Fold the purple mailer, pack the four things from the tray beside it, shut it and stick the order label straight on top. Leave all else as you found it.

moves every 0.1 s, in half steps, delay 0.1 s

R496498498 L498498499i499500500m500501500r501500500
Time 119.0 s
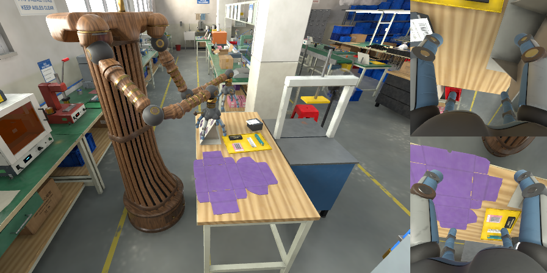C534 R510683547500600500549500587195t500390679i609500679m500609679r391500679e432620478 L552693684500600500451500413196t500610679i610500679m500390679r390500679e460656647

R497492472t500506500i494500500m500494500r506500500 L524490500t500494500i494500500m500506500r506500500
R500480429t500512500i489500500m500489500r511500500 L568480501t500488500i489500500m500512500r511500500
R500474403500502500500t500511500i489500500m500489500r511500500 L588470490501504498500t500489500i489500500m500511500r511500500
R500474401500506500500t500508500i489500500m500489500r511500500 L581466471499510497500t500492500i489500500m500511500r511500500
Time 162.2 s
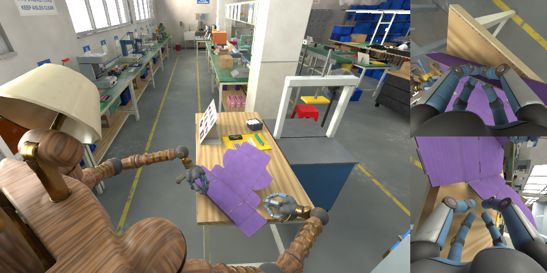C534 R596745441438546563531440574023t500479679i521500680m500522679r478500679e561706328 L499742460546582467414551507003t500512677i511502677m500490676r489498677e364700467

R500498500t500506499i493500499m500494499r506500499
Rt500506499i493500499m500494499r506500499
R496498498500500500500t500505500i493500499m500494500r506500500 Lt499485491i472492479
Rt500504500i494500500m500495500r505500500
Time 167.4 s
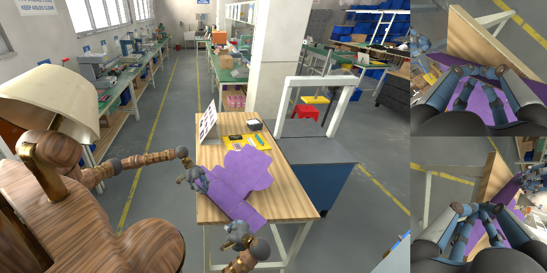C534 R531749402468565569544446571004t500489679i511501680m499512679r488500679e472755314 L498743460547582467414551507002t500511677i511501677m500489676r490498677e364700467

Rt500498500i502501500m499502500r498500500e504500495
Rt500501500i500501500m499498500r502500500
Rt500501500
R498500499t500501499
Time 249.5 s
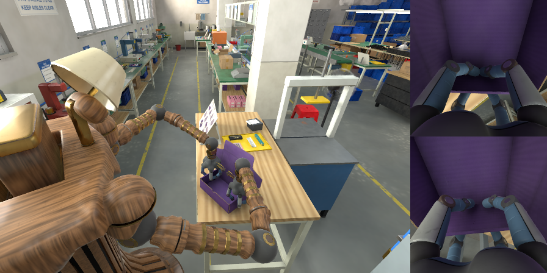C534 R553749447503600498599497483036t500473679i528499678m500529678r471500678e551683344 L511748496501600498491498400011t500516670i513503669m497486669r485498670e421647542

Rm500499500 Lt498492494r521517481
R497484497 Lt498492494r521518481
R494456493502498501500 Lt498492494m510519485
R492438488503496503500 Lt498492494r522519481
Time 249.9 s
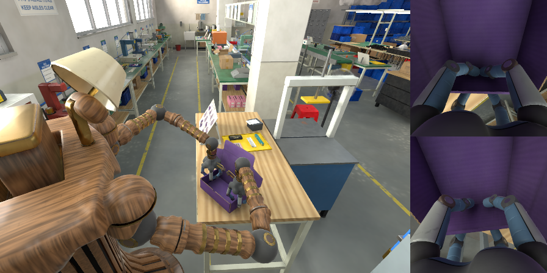C534 R552745446503600499599497484036t500473679i528499679m500528679r472500679e552682343 L512748496501600498492498400011t500516669i513503669m497486669r485498669e422647542

R489432486505496504500 Lt498492494
R487434485506494507500t500504500i495501500m500496500r506500500e509478486 Lt498491495m511519486
R484436486508492510500e507482479 Lt498491495r522519481
R476448489515498511500t500504500i495500500m500495500r506500500e499504469 Lt498491494
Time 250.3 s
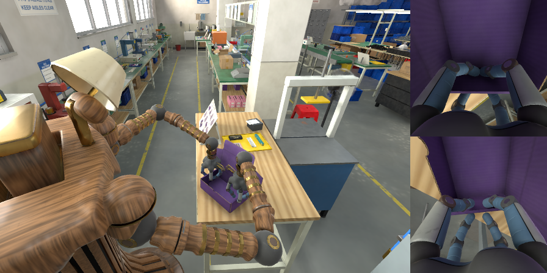C534 R550732444499600503599501488032t500475679i526500679m500527679r474500679e553678340 L511748496501600498492498400011t500516670i513503669m497486669r485498669e422647542

R463470494523510513500t500504500i495500500m500495500r506500499e488534455 Lt497491494m512518486r522520480
R453484498528516515500t500504500i495500500m500495500r506500499e480554449 Lt497491494
R451488497531518514500t500504500i495500500m500495500r506500500e472562445 Lt497491494
R451488497531518514500t500504500i494500500m500495500r505500500 Lt497491494
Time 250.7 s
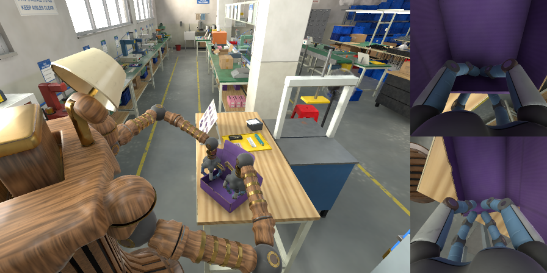C534 R540726444490597524597515480020t500480679i520500679m500520679r482500679e550687327 L511748496501600498492498400011t500516670i513503669m497486669r485498669e421647542

R450488499531518514500t500504500i494500500m500495500r505500500 Lt497491494
R451490502531518514500t500505500i494500500m500495500r506500500 Lt497491494m513518485
R454492505529518513500t500505500i494500499m500494500r505500500 Lt497491494
R451496515531518510500t500505500i494500499m500494499r506500499 Lt497491494
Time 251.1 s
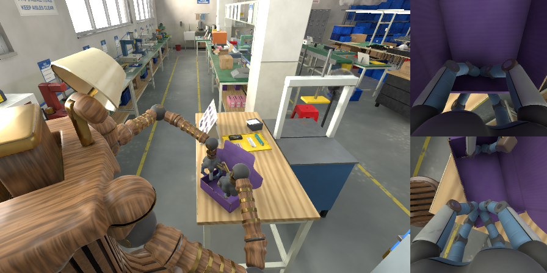C534 R530723445486587547591529472009t500486679i513500679m500514679r488500680e539703317 L511748496501600498492498400011t500516670i513503669m497486669r485498669e422647542

R444500527532516506500t500505500i494500499m500494499r506500499e438580478 Lt497491494
R438504540534514502500t500506499i494500499m500493499e430582490 Lt497491494m514518485
R436508554536512499500t500507499i494500499e421586503 Lt497491494
R435512565537512497500t500505497i493500496m500493496r508500496e413590513 Lt497491494
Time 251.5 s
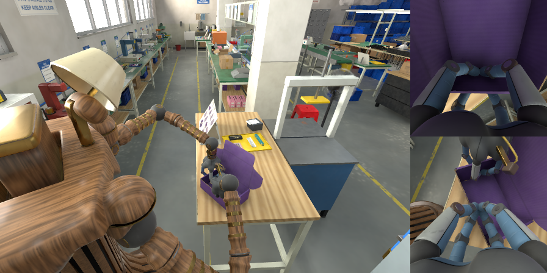C534 R518724455491572569588539471005t500488681i511500681m500513681r489501681e524721314 L511748496501600498492498400011t500516670i513503669m497486669r485498669e422647542

R435516569537512497500t500507496i491500495m500491495r510499495e402590517 L498500499t497491494
R438516568537512497500i490500495m500490495r510499495e390588518 L498502499t496491494m515518485
R438516568537512495500t500507497e383582519 L498502499t496491494
R435516569530510496500 Lt496491494
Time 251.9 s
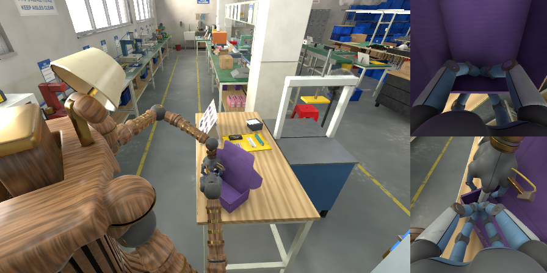C534 R505726471499551586586544474004t500489680i510500681m500512681r490501681e502739319 L511749496501600498492498400011t500516670i513503669m497486669r485498669e422647542

R433514573514504498500i491500495m500491495r509500495 Lt496491494
R440516569t500506496e458526571 Lt496491494
R449526558i492500495r508500495e470518556 L500500500t496491494m516518485
R465528537e476512533 Lt496491494
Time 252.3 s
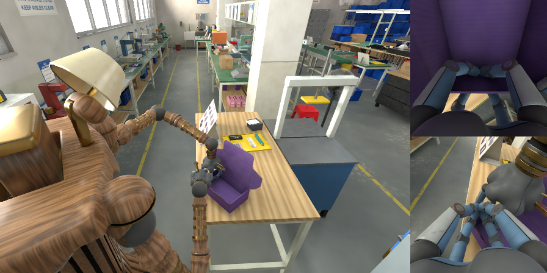C534 R493729486501546589586545476004t500489680i510500681m500512681r490501680e490747332 L511749496501600498492498400011t500516670i513503669m497486669r485498669e422647542

R483528514t500506497i492501496m500492496r508500496e485508509 Lt496491493
R496524500e494502493 Lt496491493
R501526498i492501496m499493496e498500490 Lt496490493m516518485
R501532498t500506497m497494496 Lt496490494
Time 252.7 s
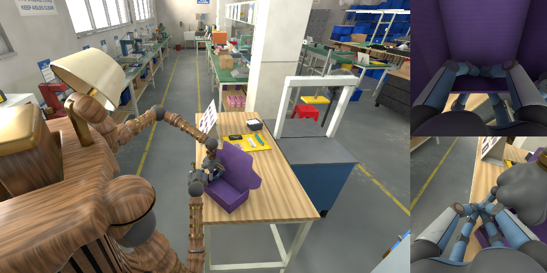C534 R491733488502545589586544476002t500488680i513498681m505509680r490501680e487747332 L511749496501600499492499400011t500517670i513503669m497486669r485498669e422647542

R500536500i491502495r507500496 Lt496490494
R499534502m491499498 Lt496490493m516518485r521520481
Rt500505497 Lt496490493m517518485
R498526504i487508493m487504501 L500496496t498495496i495494497m507510493r512506491
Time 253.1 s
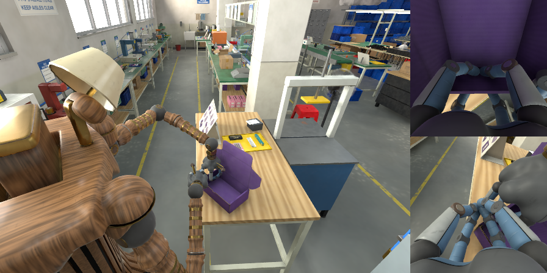C534 R491735488503545589587543475000t500490679i517491683m512502674r491503680e487748331 L511749496501600499492499400011t500517670i514504670m498486669r485498669e422647542

Ri488508494m486505502r506499497 Lt500499500i499500500m500501500r500500501
Ri488508494 Lt500501500i501500500m500499500r499500500
Ri488507495m485506503 Lt500502500i502499500m500498500r498500500
Rt500503498 Lt500502500i503499500m501498500r498501500
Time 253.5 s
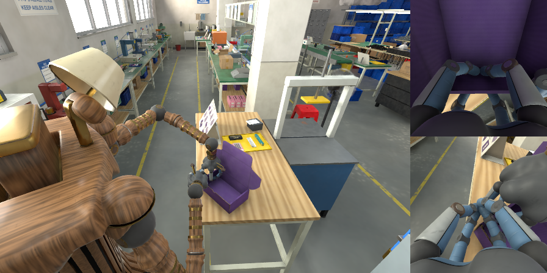C534 R491736488503545589587542475000t500490679i517490682m513502673r491503680e487748331 L511749496501600498492499400015t500518671i515504670m497484670r483497670e422648542

Ri489507495m485507503r505499497 Lt500503500i503499500m501498500r498501500
Lt500504500i504500500m501497500r496502500
Rt500503498i489506495m484508503 Lt500502500m501497500
Lm501498500r498501500
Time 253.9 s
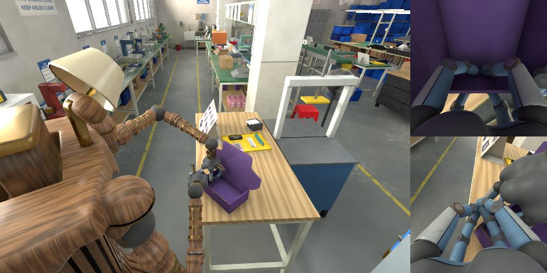C534 R491736488503545589587543475000t500490679i516490682m513501671r491504679e487748331 L511749496501600498492498400022t500522671i519503670m497481670r480499670e422648542

Lt500503503i507499504m501495503r495500503
Ri490506496m484509504 Lt500509505i512498506m501490506r490500506
R501524503 Lt500511506i513497507m501487507r488501507
Ri490505496 Lt500510504i511498505m501489505r490501505
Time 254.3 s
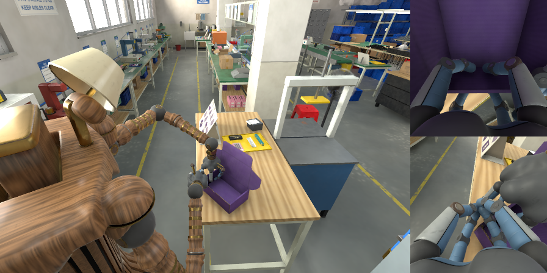C534 R490736488503545589587543475000t500490679i516490682m513501670r491504679e487748331 L511749496501600498492498400040t500530676i529502676m499471676r471499675e422648542

Ri491505496 Lt500506503i507499503m501492503r493501503
Lt500504501i504499501
R501524503 Lt500502501i503499501m501497501r497500501
R501518503t500502498i492499496m490510505r503499497
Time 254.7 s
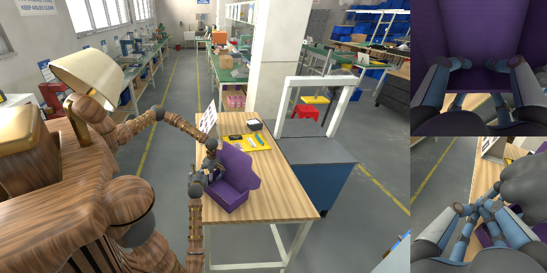C534 R490736488503545589587543475000t500490679i516489682m513501669r491504679e487748331 L511749496501600498492498400054t500537678i536500678m500464678r464500678e422648542

R501504503t500497499i497499498m490514507r498499499
R500490504t500493500i503500499m490520508r492499500
R499478502t500493500i505500499m491521508r490499501
R504472495m492518508r493499500
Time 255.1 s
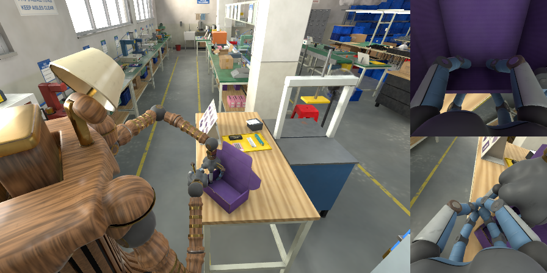C534 R490733488502546589586544475009t500484678i518488681m506512673r485503679e487748333 L512749496501600498492498400055t500537679i537500679m500463679r463500679e422647542

R510468487i502507500m492511507e520492500
R511472485i500507500m494502503r500499500e521490497
R507484490t500501501i500508500m498497500e512494497
Ri501508500m501495499e505498498
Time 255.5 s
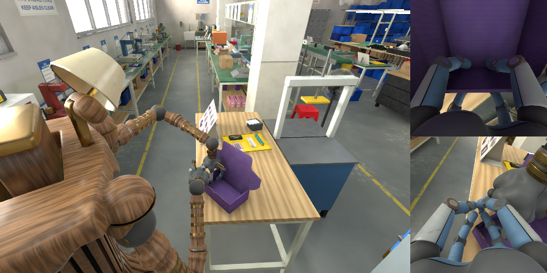C534 R492728487501546589586544476020t500482679i515492679m498522679r483502679e489747333 L512749496500600498492498400055t500537679i537500679m500463679r463500679e422647542

Rt500501500i501508500r501499500
Ri502508500m501497499
R510494478500500500500t500493500i511509501m501505500r494499500
R524484443500498500500t500488500i519510501m500510500r489500500e523486449
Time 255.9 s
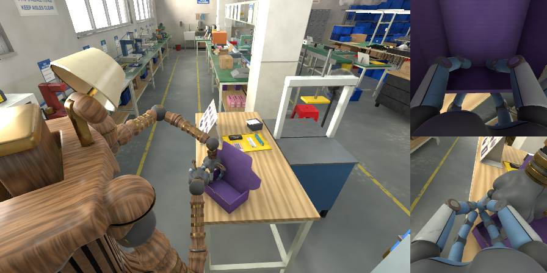C534 R492727485501545589586544476018t500481679i515498677m499519678r482501679e490747332 L512749496500600498492498400055t500537679i537500679m500463679r463500679e423647542

R536476417500496500500i520508501m500510500e540474422
R541476411496492498500t500495500i510500501e553464414
R544478414494488495500i501495501r497500500e567450421 L499486497
R547478427488480488500i497494501 L500452500
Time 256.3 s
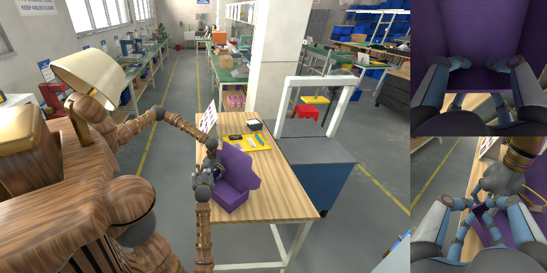C534 R499723470499546589588543479037t500471679i532504678m499528678r473501679e495742319 L511749496501600498492498400055t500537679i537500679m500463679r463500679e422647542

R548478439482474481500e566454471 L502418501e497456501
R547478445481472480500t500501500i498499500m501500500e610404462 L502406501e498446499
R547480447481472480500i498500500e627378453 L491412505t500504500i504500500m500496500r496500500e490452502
R555478442478470477500r500499500e620370454 L462432524502502501500t500510500i510500500m500490500r490500500e460460510
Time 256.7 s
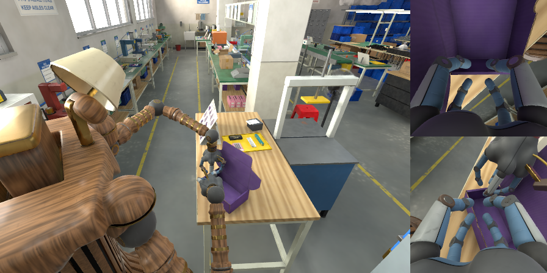C534 R510718455490558581596528492037t500472679i529499679m500528678r472501679e519723305 L511730497502600498492499400057t500538679i538500679m500462679r462500679e419636543

R555476444480470477500e590388467 L434452542501504503500t500514500i514500500m500485500r485500500e433468517
R548476447481472478500e569402475 L417468552501508503500t500516500i517500500m500483500r483500500e419478522
R548476449481474478500e558406478 L413478555501510503500i512500500e414484520
R546476448481472480500 L415490556502512501500e412490514
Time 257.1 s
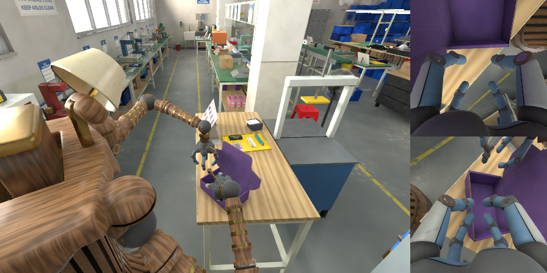C534 R520715444485570570599513507037t500472679i528499679m500528678r472500679e531706299 L498722506501600500487500401089t500555679i554500679m500446679r446500679e406630546

R547478447481472480500 L415498556500514500500e412496510
R547476447480474477500 L415500556499514502500e406498507
R546472444480474477500 L415500556499514502500e409498502
R543466440482474476500 L415500556499514502500e413496497
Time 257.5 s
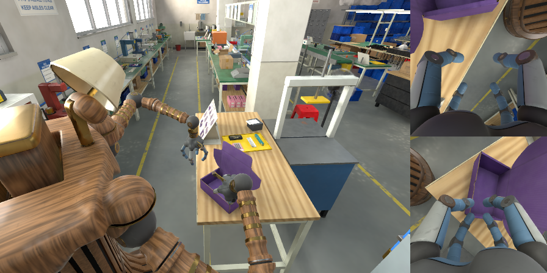C534 R531709431485582555596499528037t500472679i528499679m500528678r472500679e542683293 L477722520501600499476500403096t500558679i558500679m500442679r442500679e379628549

R543462436483476475500 L413498555502514501500
R542458433481476474500 L413498555502514501500
R540458433481476474500 L414500553499514502500e416500486
R540458433483476475500 L416500554499514502500e418498482
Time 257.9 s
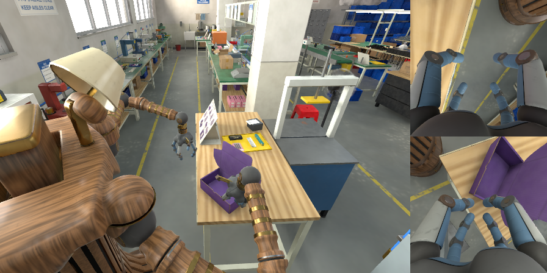C534 R540701416493591542588486546037t500472679i528499679m500528678r472500679e544667287 L459722533501600499465500406096t500558679i558500679m500442679r442500679e357628547

R540460433482476476500 L417500556502514501500e420498478
R540460433480478476500 L415500556502514501500e421498475
R539458434481478474500 L416498554502514501500e425494472
R539458434483476475500 L416498554500514500500e430496470
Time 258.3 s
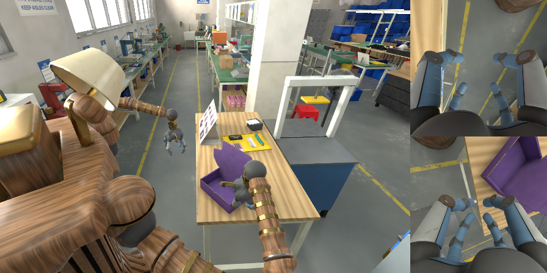C534 R549692402504596529575478563037t500472679i528499679m500528678r472500679e542653280 L441722545501600500455500411096t500558679i558500679m500442679r442500679e338627541

R540460433483476475500 L416498554499514502500e436500471
R538460432483476475500 L415500556501512503500e439500470
R538460432483476475500 L416500554502512501500e444498468
R538460432481478474500 L416500554502512501500e446504469
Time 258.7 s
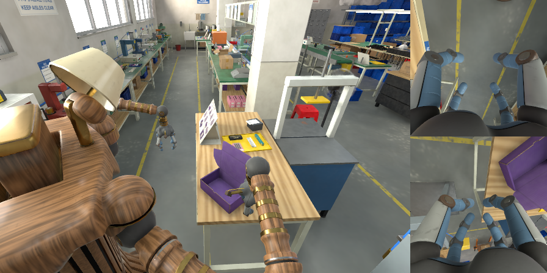C534 R557685388516597521559474576037t500472679i528499679m500528678r472500679e539645274 L425722556500600499447500415096t500558679i558500679m500442679r442500679e327627536

R538462432481478474500 L416500554500512500500e451504468
R537462433483478475500 L415502556500508500500e455500468
R537462433483478475500 L414504553
R538462432483476475500e460472457 L416502554
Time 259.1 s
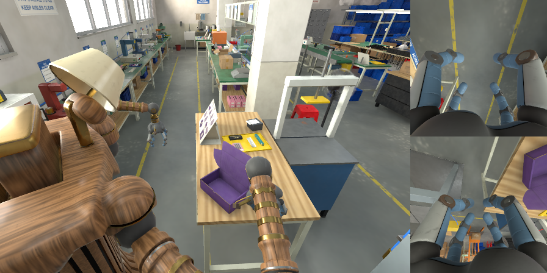C534 R567675372533594511537476590037t500472679i528499679m500528678r472500679e530635264 L404723570501600499441500420096t500558679i558500679m500442679r442500679e312628526

R539462430483476475500e457478456 L425504547
R536462431483478475500e453480454 L458502525
R532468440486482478500 L489500506
R519484465492490488500
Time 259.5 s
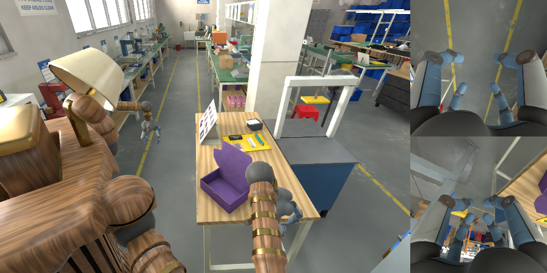C534 R574668359546588507519482596037t500472679i528499679m500528678r472500679e522632256 L394723577501600499441500419096t500558679i558500679m500442679r442500679e308629523

R508496488
L501498498
hold
R496498498
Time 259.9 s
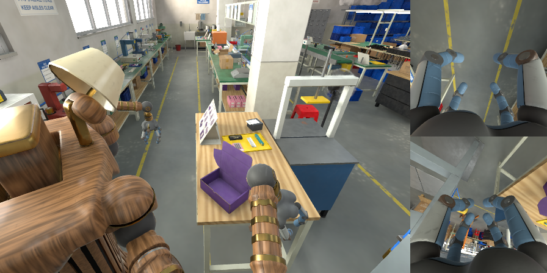C534 R576667356549587507516483597037t500472679i528499679m500528678r472500679e519631253 L394723577500600499441500419096t500558679i558500679m500442679r442500679e308628523

hold
R497498497
R497498497
hold
hold
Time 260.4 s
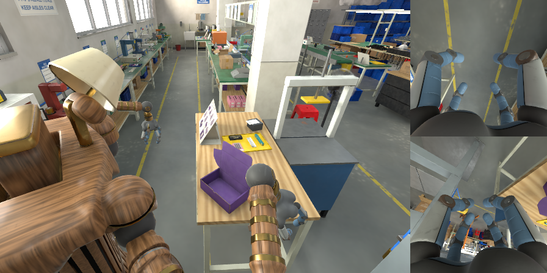C534 R576666356549587507516483597037t500472679i528499679m500528678r472500679e519631253 L394723577500600499441500419096t500558679i558500679m500442679r442500679e308628523

hold
R498494499 L499492497
R499484497e502484501 L499484497e503486503
R499476497e500472500 L499474497e503474503
R497468497e500466500 L498466499e503466503
R497460497e502462501 L499460497e504462502
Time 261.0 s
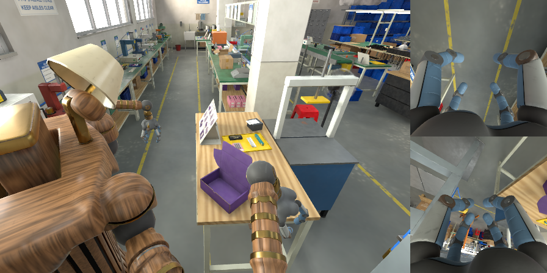C534 R576663356549587507516483597037t500472679i528499679m500528678r472500679e519626253 L394719577500600499441500419096t500558679i558500679m500442679r442500679e308623523

R499450497e503456503 L499450497e502456501
R499448497e503454503 L499446497e502456501
R499452497e503454503 L498450499e502458501
R499458497e503458503 L499456497e503460503
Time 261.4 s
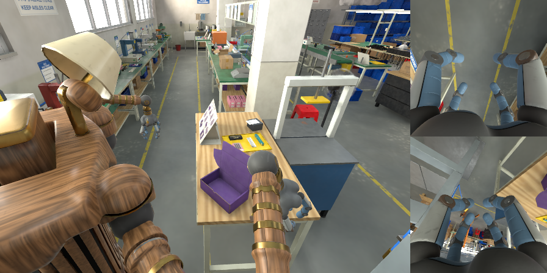C534 R576652356549587507516483597037t500472679i528499679m500528678r472500679e519616253 L394709577501600500441500419096t500558679i558500679m500442679r442500679e308614523

R498460499e504460502 L499460497e503460503
R498456499e502456501 L499454497e503456503
R499454497e502454501 L499454497e504456502
R499458497e502458501 L499456497e504458502
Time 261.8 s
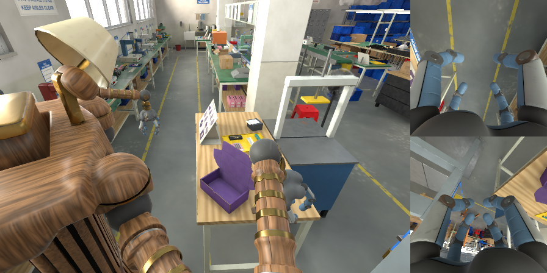C534 R576642356549587507516483597037t500472679i528499679m500528678r472500679e519606253 L394699577500600499441500419096t500558679i558500679m500442679r442500679e308604523

R499462497e502464501 L499460497e503464503
R499458497e502460501 L498458499e503462503
R499454497e502456501 L498456499e503458503
R499454497e502456501 L499454497e504456502
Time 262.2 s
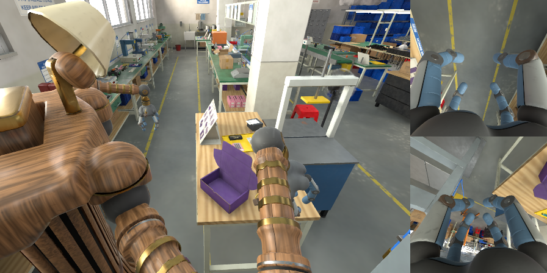C534 R576633356549587507516483597037t500472679i528499679m500528678r472500679e519597253 L394690577500600499441500419096t500558679i558500679m500442679r442500679e308595523

R499462497e502462501 L499460497e504462502
R499468497e502468501 L499466497e503468503
R499464497e502464501 L499462497e503464503
R499458497e502460501 L499458497e503460503
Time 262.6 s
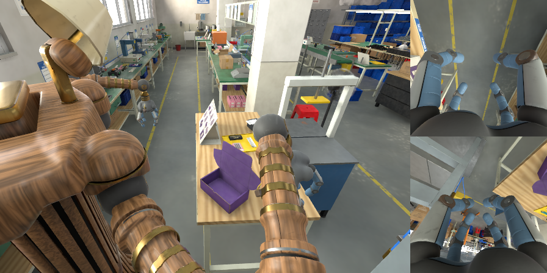C534 R576626356549587507516483597037t500472679i528499679m500528678r472500679e519591253 L394683577500600499441500419096t500558679i558500679m500442679r442500679e308589523

R497456497e502458501 L499456497e503458503
R497456497e502458501 L499454497e503458503
R499456497e502456501 L499454497e504456502
R499460497e503460503 L499458497e504460502
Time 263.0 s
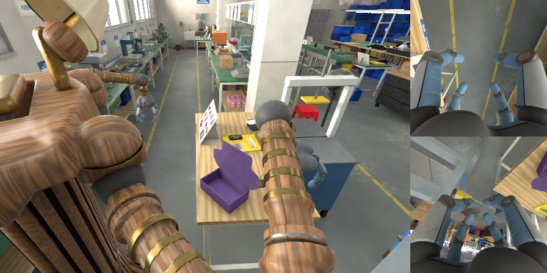C534 R576616356549587507516483597037t500472679i528499679m500528678r472500679e519580253 L394672577501600499441500419096t500558679i558500679m500442679r442500679e308577523

R499464497e504464502 L499462497e503466503
R499460497e504462502 L498460499e503462503
R499456497e502456501 L496456498e503458503
R497458497e502456501 L497458497e503458503
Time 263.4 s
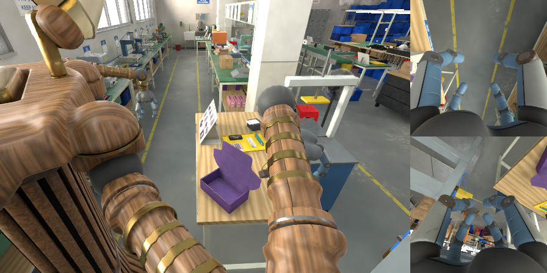C534 R576607356549587507516483597037t500472679i528499679m500528678r472500679e519571253 L394664577500600499441500419096t500558679i558500679m500442679r442500679e308569523

R497466497e502462501 L499466497e505462504
R499476497e502472501 L499476497e505472504
R499486497 L499484497
hold
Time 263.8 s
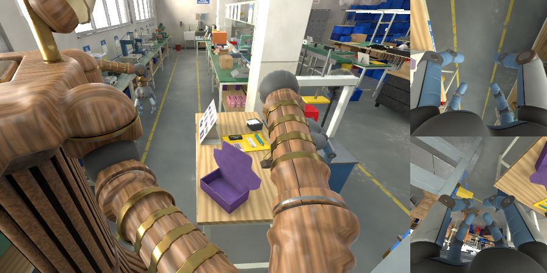C534 R576601356549587507516483597037t500472679i528499679m500528678r472500679e518565253 L394658577500600499441500419096t500558679i558500679m500442679r442500679e308562523

R499496497
hold
L499496497
hold
hold
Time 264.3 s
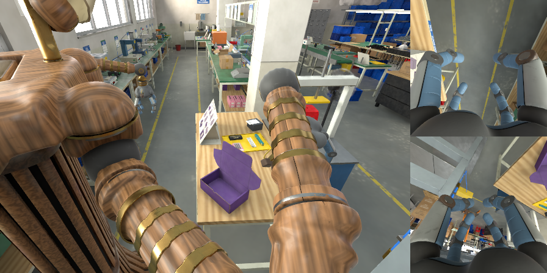C534 R576600356549587507516483597037t500472679i528499679m500528678r472500679e518565253 L394657577501600499441500419096t500558679i558500679m500442679r442500679e308562523

B499502498
B498506494
B498511490
B497515486
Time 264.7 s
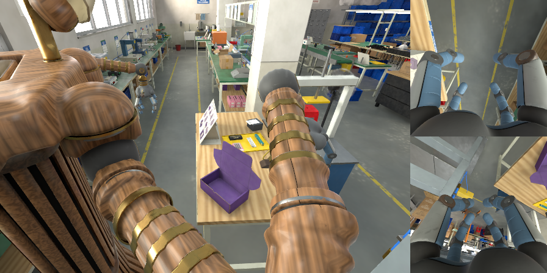C534 R574601354549587506518483597037t500472679i528499679m500528678r472500679e515565252 L396657578500600500440500420096t500558679i558500679m500442679r442500679e309562526

B495519482
B494523479
B494527475
B493531471
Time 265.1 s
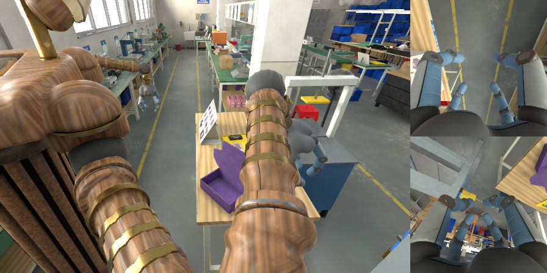C534 R565600350549587503524483596037t500472679i528499679m500528678r472500679e499565252 L401657585500600499435500424096t500558679i558500679m500442679r442500679e311562538

B492534468
B492537465
B491541461
B490545458
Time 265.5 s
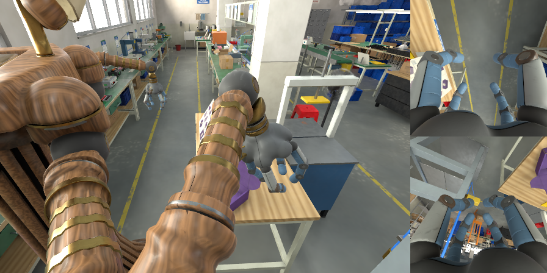C534 R549600344549587498534483593037t500472679i528499679m500528678r472500679e474565253 L412657595500600499427500432096t500558679i558500679m500442679r442500679e317562558

B490548455
B490550452
B489553450
B488555448
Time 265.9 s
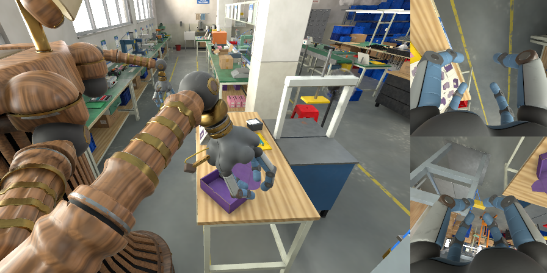C534 R527600339549587491547483587037t500472679i528499679m500528678r472500679e439565260 L427657607500600499418500443096t500558679i558500679m500442679r442500679e328562584

B488558446
B488560443
B487562442
B487563441
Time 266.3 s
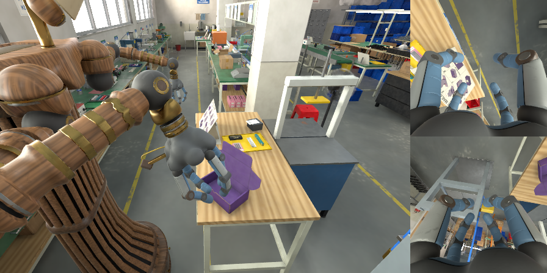C534 R500600336546587483561483578037t500472679i528499679m500528678r472500679e400565273 L448657617500600499409500458096t500558679i558500679m500442679r442500679e346562612

R497498501 B487564439
B487566438
B487567437
B487567437
